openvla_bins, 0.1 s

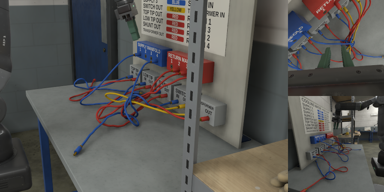R -30 -220 1224, 29 92 26, -15 32 -94, 25. Base. Camera 498, 1 -95 -31

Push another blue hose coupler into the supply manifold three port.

121 132 111 127 156 137 59 128 128 128
